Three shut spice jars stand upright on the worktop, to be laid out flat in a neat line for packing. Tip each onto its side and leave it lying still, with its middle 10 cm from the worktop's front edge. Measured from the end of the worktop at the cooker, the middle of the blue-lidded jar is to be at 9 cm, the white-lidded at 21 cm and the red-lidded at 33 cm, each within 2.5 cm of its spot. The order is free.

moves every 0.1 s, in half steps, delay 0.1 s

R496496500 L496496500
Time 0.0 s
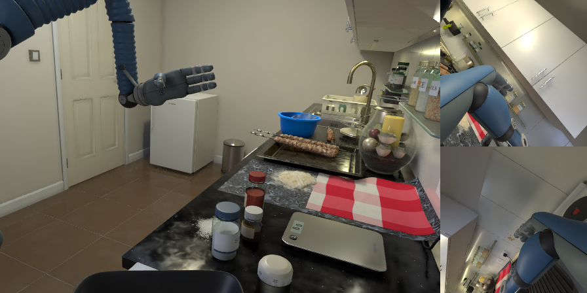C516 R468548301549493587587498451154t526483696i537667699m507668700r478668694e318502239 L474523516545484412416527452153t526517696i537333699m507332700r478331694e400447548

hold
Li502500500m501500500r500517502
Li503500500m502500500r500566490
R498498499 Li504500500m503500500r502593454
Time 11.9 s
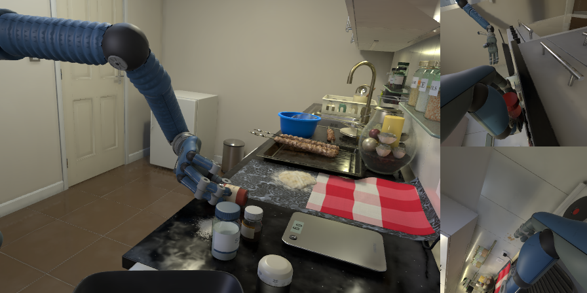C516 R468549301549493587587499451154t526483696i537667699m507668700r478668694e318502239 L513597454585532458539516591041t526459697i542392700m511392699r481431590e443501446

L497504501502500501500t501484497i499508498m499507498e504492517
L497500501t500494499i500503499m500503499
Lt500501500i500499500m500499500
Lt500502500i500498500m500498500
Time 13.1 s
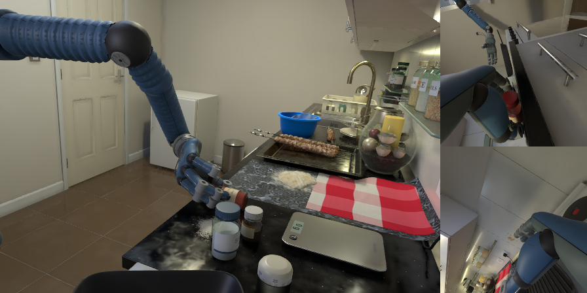C516 R468548301549493587587498451154t526483696i537667699m507668700r478668694e318502239 L513598454585533458539516591065t526471698i542380700m511379699r482435602e443499449

hold
Lr500500501
L497496501
L494486501499498502500e502488508
L492474502497494505500t500502500i500498500m500498500e502462515
L489454502491488511500e501424532
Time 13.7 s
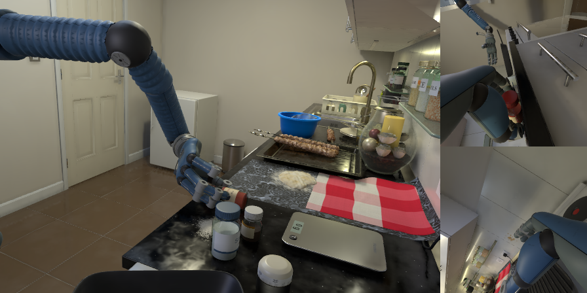C516 R468548301549493587587498451154t526483696i537667699m507668700r478668694e318502239 L513598454585533458539516591066t526471698i542380700m511379699r482436606e443499449

L486440503487484517500t500501500i500499500m500499500e498400544
L487430501483480523500e492382554
L489430498483478527500e485380557
L494444494482476529500e480388565
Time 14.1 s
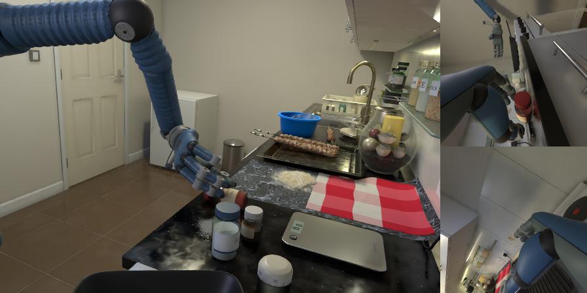C516 R468548301549493587587498451154t526483696i537667699m507668700r478668694e318502239 L511589455586537465527525593069t526473698i542378700m511378699r482436606e443482456

L498454489479474529500e479406555
L502464485479474529500e479430537
L504466483479474529500e479442510
L506470480479476529500
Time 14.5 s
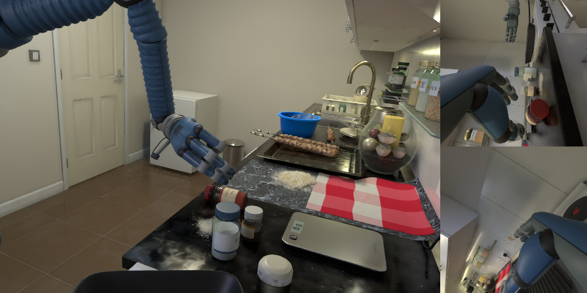C516 R468548301549493587587498451154t526483696i537667699m507668700r478668694e318502239 L511581454584548475505540592069t526473698i542378700m511378699r482436606e439462466

L508470477478474527500
L510472473478474527500
L509474470480474528500
L510476469480474528500
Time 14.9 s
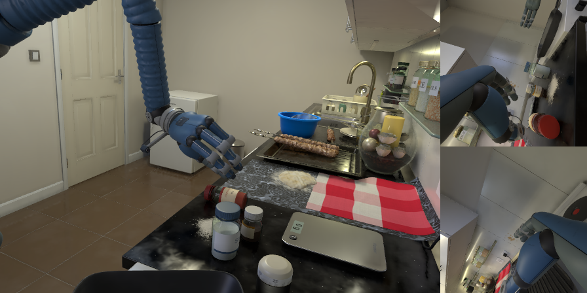C516 R468548301549493587587498451154t526483696i537667699m507668700r478668694e318502239 L512578450578560481481551584069t526472698i542378700m511378699r482435606e434452466

L510478469480472528500
L513478468481472526500
L514480466481472526500
L515482465481474526500
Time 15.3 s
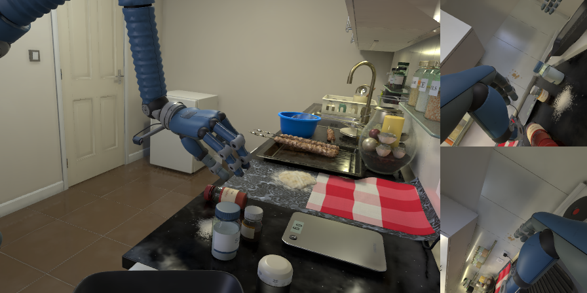C516 R468548301549493587587498451154t526483696i537667699m507668700r478668694e318502239 L515575445569571486457555572068t526473698i542378700m511378699r482435606e429443465

L515484465481472526500
L515484465481472526500
L515486465481472526500
L517488466479474525500
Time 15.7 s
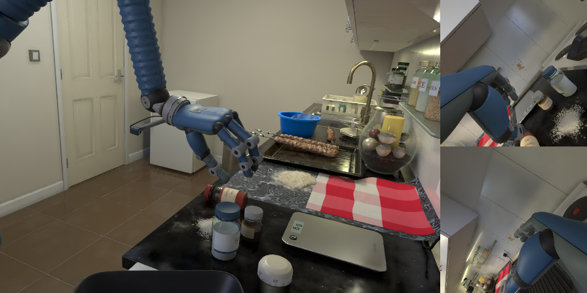C516 R468548301549493587587498451154t526483696i537667699m507668700r478668694e318502239 L517573438557581488436553555068t526473698i542378700m511378699r482435606e424436462

L516490467479474525500
L516492467481472526500
L516494467481472526500
L515494469481472526500
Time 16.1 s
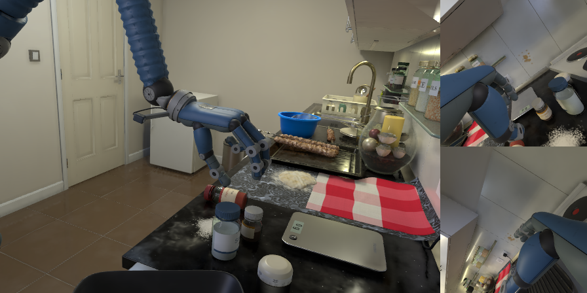C516 R468548301549493587587498451154t526483696i537667699m507668700r478668694e318502239 L520573432545588486419547535068t526473698i542378700m511378699r482435606e420431461

L515496472479472525500
L514498474479472525500
L515502476481472526500
L514504478481474526500
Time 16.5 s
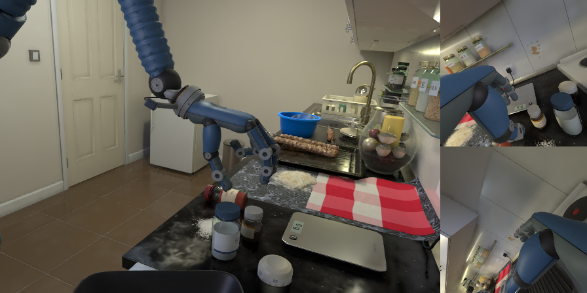C516 R468548301549493587587498451154t526483696i537667699m507668700r478668694e318502239 L522573426531593481407534514068t526473698i542378700m511378699r482435606e418429460

L512504481481472526500
L510506485481472523500
L509508486481472523500
L508508491483474523500
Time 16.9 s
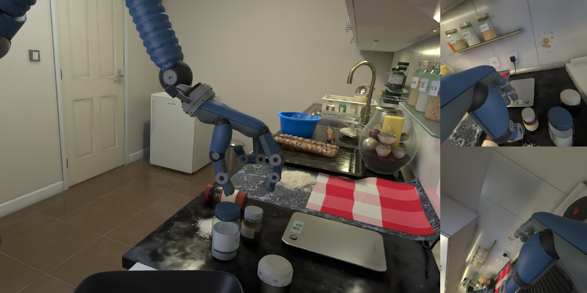C516 R468548301549493587587498451154t526483696i537667699m507668700r478668694e318502239 L524575421518595474402517493068t526473698i542378700m511378699r482435606e418429458

L506508494485478519500
L504504498489484514500
L500502500493490507500
L499498502
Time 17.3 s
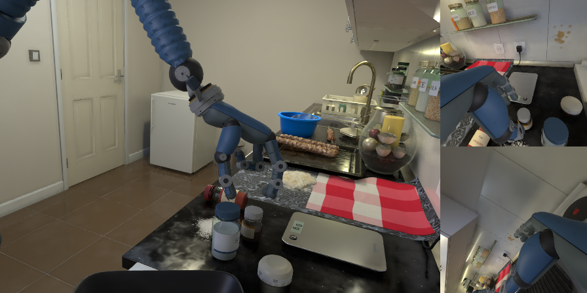C516 R468548301549493587587499451154t526483696i537667699m507668700r478668694e318502239 L525577419509594466403502478068t526473698i542378700m511378699r482435606e419431457

L499498502500498500500
hold
hold
hold
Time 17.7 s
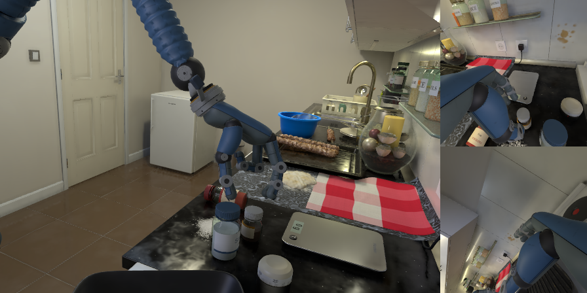C516 R468548301549493587587498451154t526483696i537667699m507668700r478668694e318502239 L525577419509593465403500475068t526473698i542378700m511378699r482435606e419431456

L498496503
hold
hold
L498496503
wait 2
L500506500t500498500i500501500
L502520494t501491499i500504499m500503499r500500497
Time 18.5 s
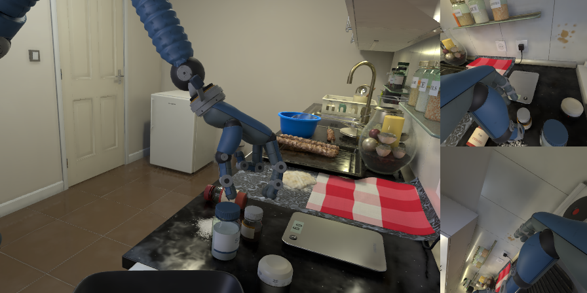C516 R468548301549493587587498451154t526483696i537667699m507668700r478668694e318502239 L525577419509593465403500475068t526473698i542378700m511378699r482435606e419431456

L502544485t500495500i500505500m500505500r500500501
L505562477r500500501
L504568474t500497500m500501500r500500501
L505562477498500499500t501488498i499505499m500504499r500500496
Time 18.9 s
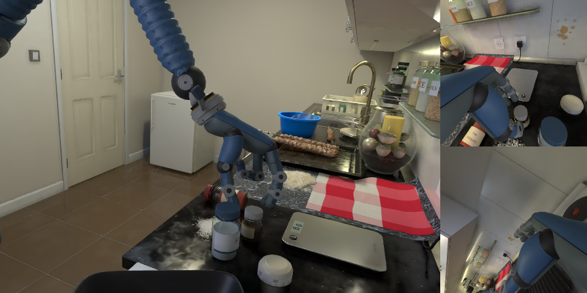C516 R468548301549493587587499451154t526483696i537667699m507668700r478668694e318502239 L526584416508593465403500476058t526467697i542383700m511382699r482436606e423436454

L501542484t500499500i500502500m500501500r500500499
L500522493t500505501i500499500m500500501r500500501
L499504497
hold
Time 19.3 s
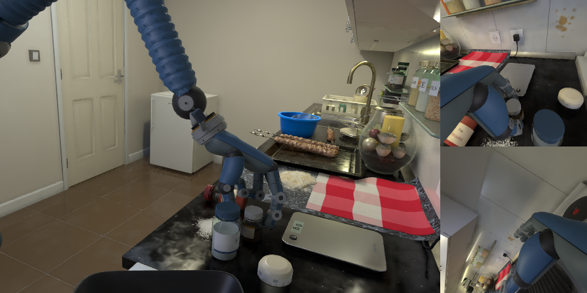C516 R468548301549493587587499451154t526483696i537667699m507668700r478668694e318502239 L527593413508593465403499476053t527464697i542385699m511384699r482436605e427443451

Lt500501500
Lt500491500i500508500m500509500
L498498503t500488500i500511500m500512500
L498498503t500489500i500511500m500512500
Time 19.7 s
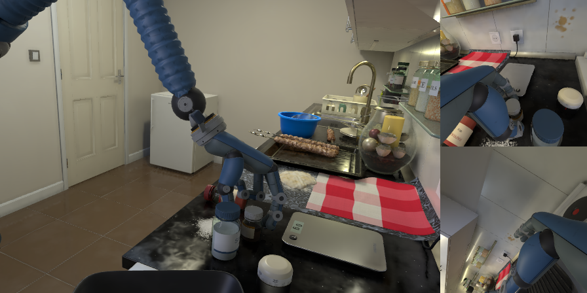C516 R468548301549493587587498451154t526483696i537667699m507668700r478668694e318502239 L527594412509593465403500476054t527465698i542385700m511385700r482435606e427444451

Lt499500500m500501500
Lt500494498i500501499m500504498r500500498
Lt501484496i499504498m500507496r500500495
Lt502479495i499506498m500510496
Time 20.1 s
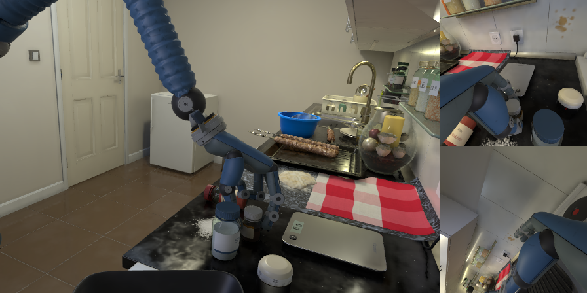C516 R468548301549493587587498451154t526483696i537667699m507668700r478668694e318502239 L527594413509593465403500476041t527460698i542394700m511392700r482435606e427444451

Lt502479495i499508498m500511496r500500495
L499492502501502498500r500500495
L496484502503504495500t501478495i499510498m499513496
L493470503505508492500r500499496
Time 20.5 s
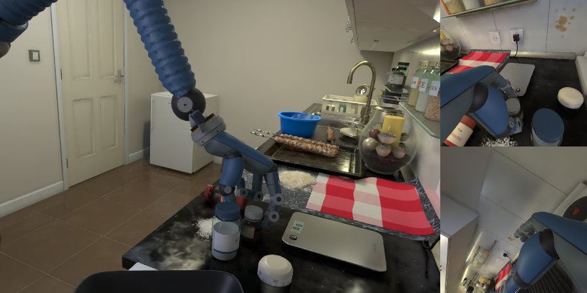C516 R468548301549493587587498451154t526483696i537667699m507668700r478668694e318502239 L527594413509593465403500476039t527458697i542393699m511392699r482435599e427444451

L491456504509514486500r500499496
L489452502510516485500
L491458504509514486500r500499496
L493474503
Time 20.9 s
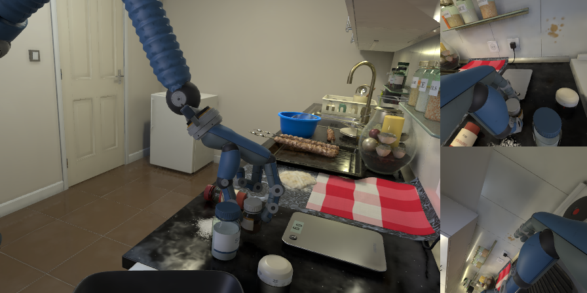C516 R468548301549493587587498451154t526483696i537667699m507668700r478668694e318502239 L526587413514594469402509483038t527457698i542394699m511392700r482434594e424439451

L498488503501504498500r500498498
L499496502
L498498503500500500500r500498499
hold
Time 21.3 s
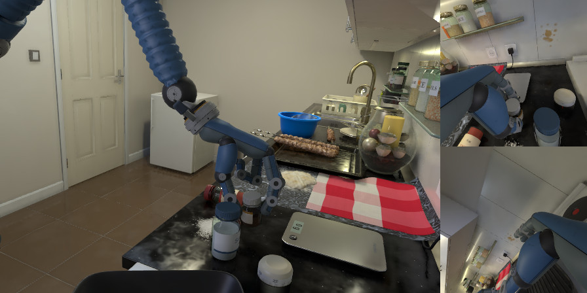C516 R468548301549493587587498451154t526483696i537667699m507668700r478668694e318502239 L526585413515594470402512487038t527457698i542394699m511392700r482432591e423437451

hold
hold
L499494502501504498500
L496494502503506495500
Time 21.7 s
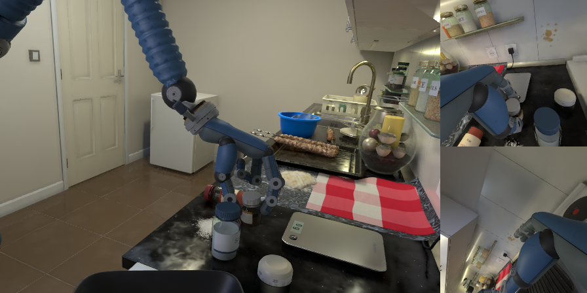C516 R468548301549493587587498451154t526483696i537667699m507668700r478668694e318502239 L526585413516594471402512487038t527457698i542394699m511392700r481431590e423437451

L492490505508512488500
L485490505512518481500
L482486505515524476500
L480488506518528476500e503512481
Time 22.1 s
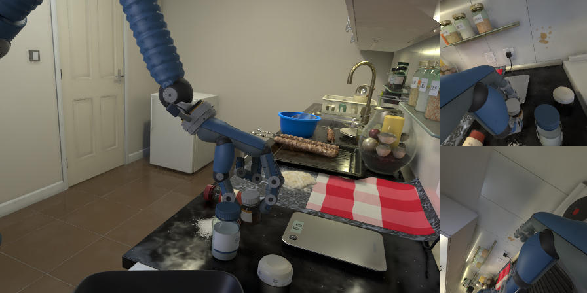C516 R468548301549493587587498451154t526483696i537667699m507668700r478668694e318502239 L525584414520594474402519494038t527457698i542394699m511392700r481431590e422437451

L479490508519530474500e503514481
L477492507519530474500e506518483
L475496510519528474500e510520488
L475496510519528474500e513522487
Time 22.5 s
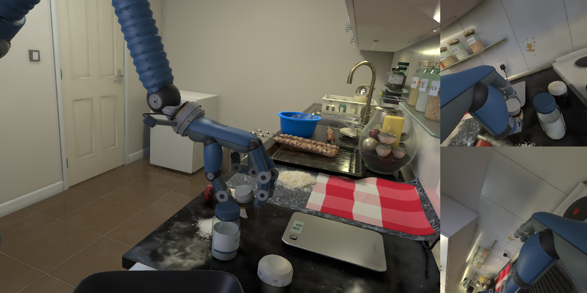C516 R468548301549493587587498451154t526483696i537667699m507668700r478668694e318502239 L522582415532593480408535515038t527457698i542394699m511392700r481431590e421437448

L473498513519528474500e514526485
L473500513517530473500e517530485
L470504514517530473500e519534486
L471504515519530474500
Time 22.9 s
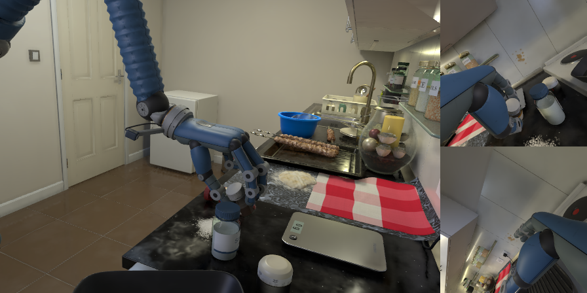C516 R468548301549493587587498451154t526483696i537667699m507668700r478668694e318502239 L519581417544589484418546534038t527457698i542394699m511392700r481431590e422439445

L471508515519528474500
L470508517519528474500
L470510517519530474500
L470510517519530474500
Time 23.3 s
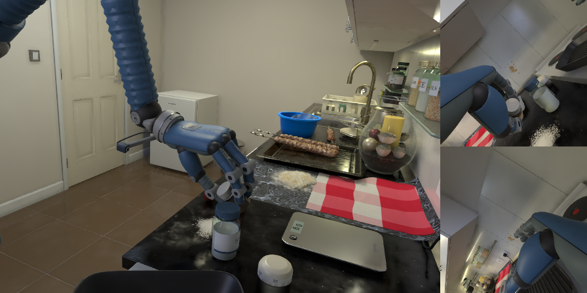C516 R468548301549493587587498451154t526483696i537667699m507668700r478668694e318502239 L514582419558580485438555556038t527457698i542394699m511392700r481431590e424444442

L472512518519530474500
L472512518519528474500
L472514518519528474500
L475514517517528473500
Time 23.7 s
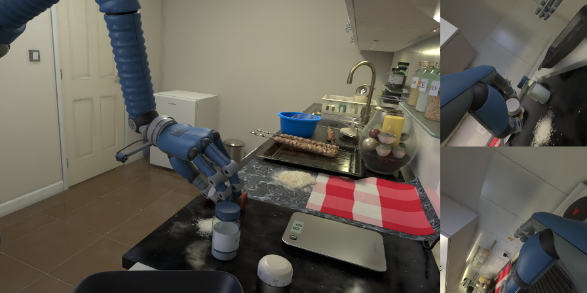C516 R468548301549493587587498451154t526483696i537667699m507668700r478668694e318502239 L509583422568572483460555573038t527457698i542394699m511392700r481431590e428451440

L475516517517530473500
L478518517520530472500
L479518518520528472500
L480518516520528472500
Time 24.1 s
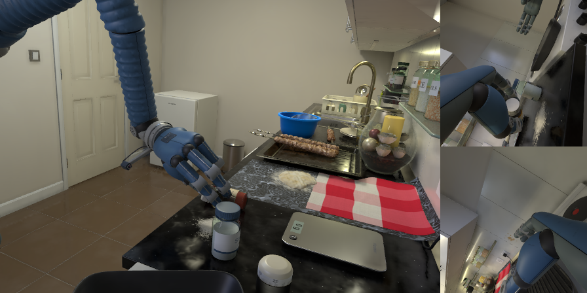C516 R468548301549493587587498451154t526483696i537667699m507668700r478668694e318502239 L504585424576561477484551585038t527457698i542394699m511392700r481431590e432461437

L481518514518528471500
L484520514518530471500
L485520512519528474500e519546512
L488520511519528474500e523530538
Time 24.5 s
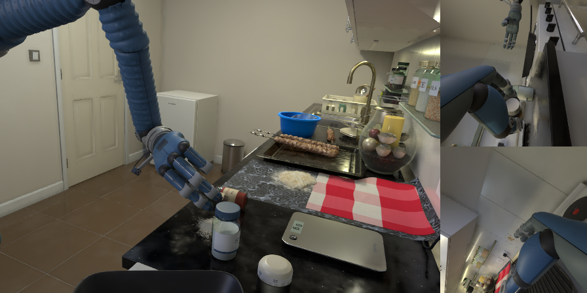C516 R468548301549493587587498451154t526483696i537667699m507668700r478668694e318502239 L501588426581550469509541591038t527457698i542394699m511392700r481431590e434471435

L491520511519526474500e523516553
L492522512518526476500e522524547
L494524510516522479500e518530535
L497526508512518484500e514530526
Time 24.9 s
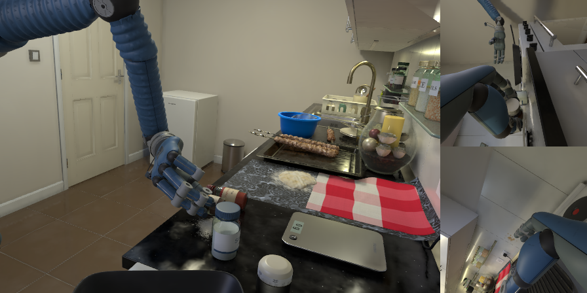C516 R468548301549493587587498451154t526483696i537667699m507668700r478668694e318502239 L500592427583540460531526591038t527457698i542394699m511392700r481431590e438476442

L498526503508510491500e513526525
L498524503504506498500e512520526
L497514501e509508527
L498506503t501484496i499507498m500509497e506500528
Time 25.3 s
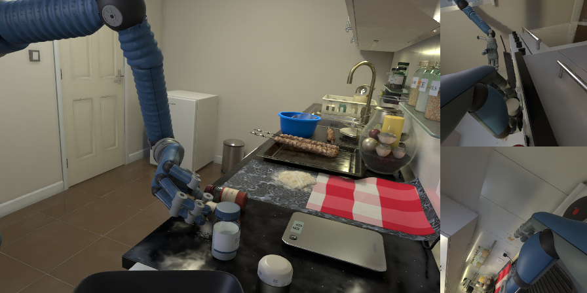C516 R468548301549493587587498451154t526483696i537667699m507668700r478668694e318502239 L500597427582536455541518589038t527457698i542394699m511392700r481431590e441480447

L497500501t500494499i500502499m500503499
L499496502t500501500i500499500m500499500
L497496501500500500500t500502500i500498500m500498500
Lt500503500i500497500m500497500
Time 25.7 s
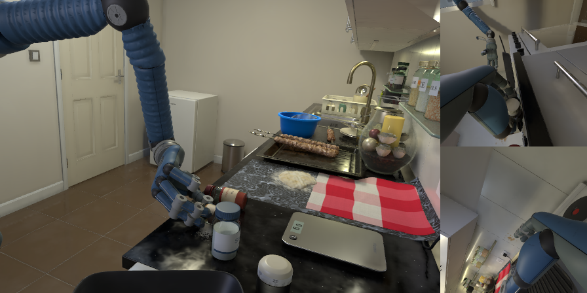C516 R468548301549493587587498451154t526483696i537667699m507668700r478668694e318502239 L499598428582536455541518589041t527459698i542393699m511391700r481431590e441479451

Lt500504500i500496500m500496500
Lt500509500i500490500m500491500r500503507
Lr500502508
Lr500502509
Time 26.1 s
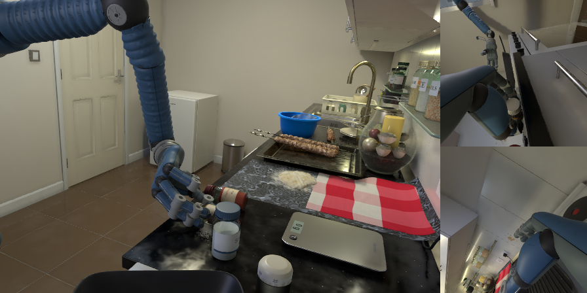C516 R468548301549493587587498451154t526483696i537667699m507668700r478668694e318502239 L499598428582536455541518589052t527464698i542387699m511386700r482432592e441479451

Lr500501509
Lt500501500r500502508
hold
hold
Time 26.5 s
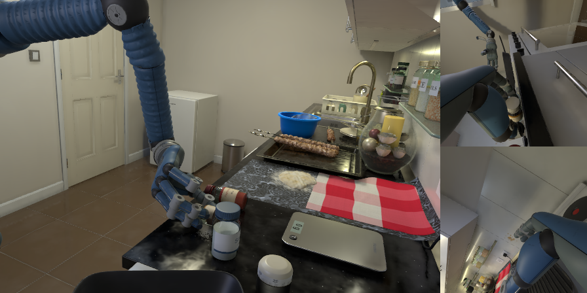C516 R468548301549493587587498451154t526483696i537667699m507668700r478668694e318502239 L499598428582536455541518589062t527469698i542381699m511381700r482435603e441479451

Li499500500
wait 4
L498498499
hold
hold
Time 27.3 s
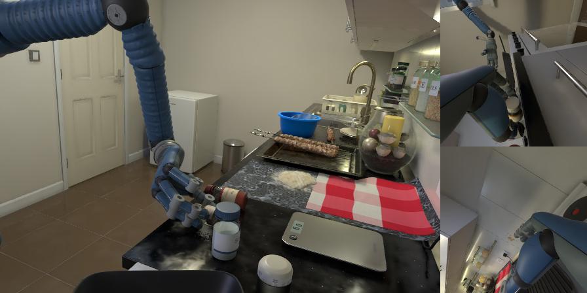C516 R468548301549493587587498451154t526483696i537667699m507668700r478668694e318502239 L499598428582536455541518589062t527469698i541381699m511381700r482436606e441479451

hold
L496488502499498502500
L493474503497494505500t500503500i500497500m500498499
L489454502492488512500
L486438503489482517500t500504500i500496500m500496500
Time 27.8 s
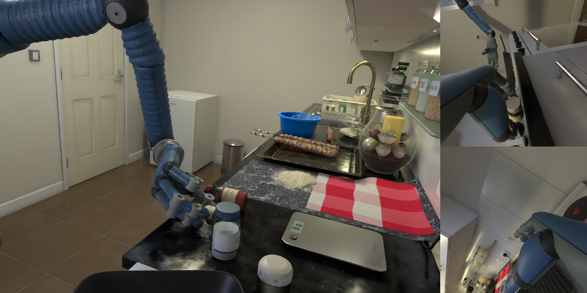C516 R468548301549493587587498451154t526483696i537667699m507668700r478668694e318502239 L499597428582537456540519590063t527470698i541381699m511380700r482436606e441477451

L487430501484478521500t500506500i500494500m500493500
L488432500482476524500
L495444497481474526500m500497500
L498456492481472526500
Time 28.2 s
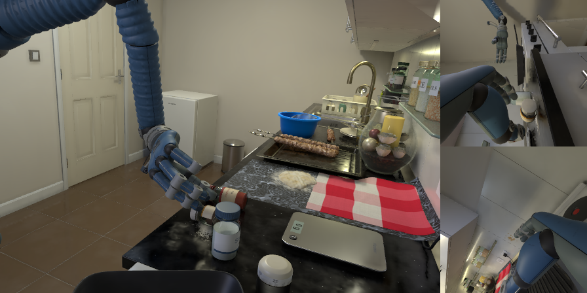C516 R468548301549493587587498451154t526483696i537667699m507668700r478668694e318502239 L497586428582544464524531592076t527476698i541374699m511373699r482436606e437464453

L502464489481472526500
L503466488480472528500
L506464487480474528500
L505464484480474528500
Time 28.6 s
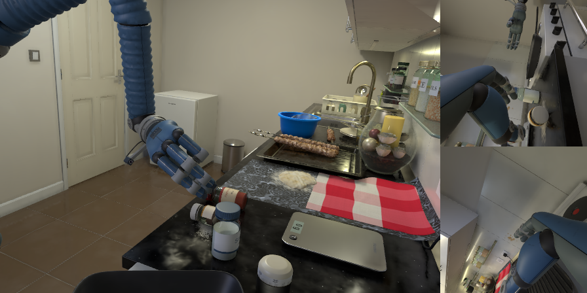C516 R468548301549493587587498451154t526483696i537667699m507668700r478668694e318502239 L498580427580554474500544590078t527477698i541373699m511373699r482436606e433452455

L508466484481474526500
L507468481481472526500
L509468482481472526500
L508470479481472526500
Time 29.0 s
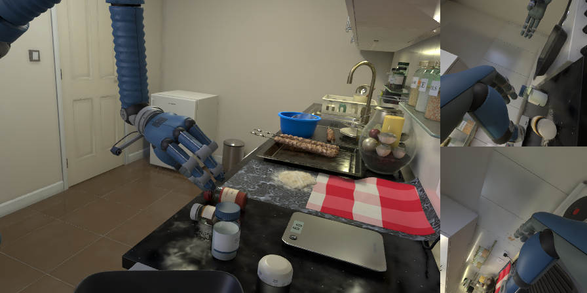C516 R468548301549493587587498451154t526483696i537667699m507668700r478668694e318502239 L499575424573565480476552582078t527477698i541373699m511373699r482436606e428442458

L510470480481472526500
L511472479481472526500
L511472479481472526500
L512474477481474526500
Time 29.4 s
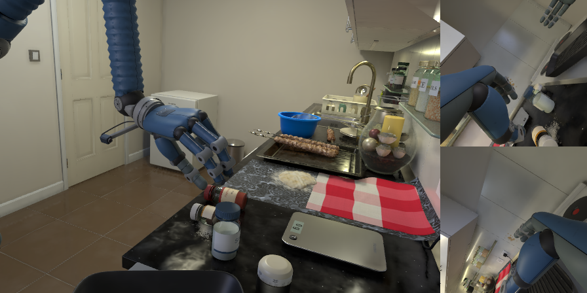C516 R468548301549493587587498451154t526483696i537667699m507668700r478668694e318502239 L501571420564575485452555568078t527477698i541373699m511373699r482436606e422434459

L512476477481474526500
L512478477481472526500
L514480478481472526500
L514480478482472524500
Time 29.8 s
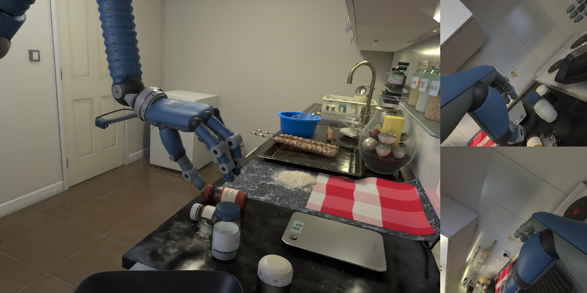C516 R468548301549493587587498451154t526483696i537667699m507668700r478668694e318502239 L503568416553584486431552551078t527477698i541373699m511373699r482436606e416427460

L514482478482472524500
L513484480482472524500
L512486481481472526500
L512488481481472526500
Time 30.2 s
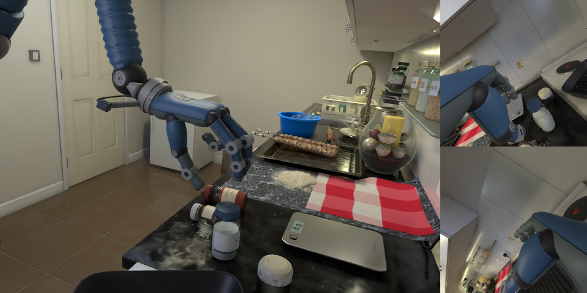C516 R468548301549493587587498451154t526483696i537667699m507668700r478668694e318502239 L505566411540590484415543531078t527477698i541373699m511373699r482436606e411422459

L512492484482472524500
L512494484482472524500
L511496486482472524500
L510498488482472524500
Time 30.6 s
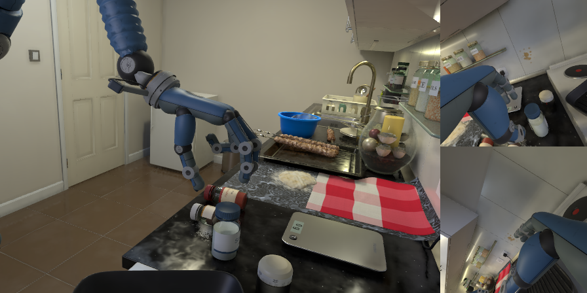C516 R468548301549493587587498451154t526483696i537667699m507668700r478668694e318502239 L507565408529594480406532512078t527477698i541373699m511373699r482436606e408420456

L508500491482472524500
L507504493482472524500
L507504497483474523500
L507506497485478519500
